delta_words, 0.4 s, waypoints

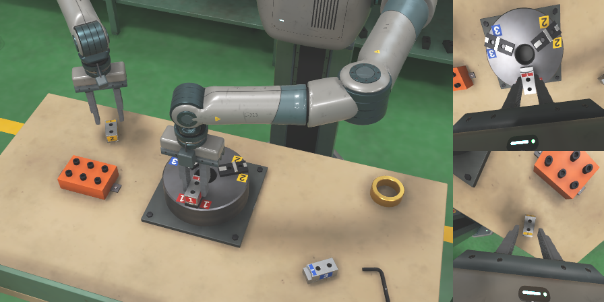R -323 1074 1086, 0 100 0, -99 0 -17, 52. L -78 1027 808, 0 100 0, 95 0 -31, 32. Base. Camera 1137, -1 75 67, 100 1 0

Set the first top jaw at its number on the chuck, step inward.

R left 1 down 43 tipaway 0 L down 2 close 11 B500500500
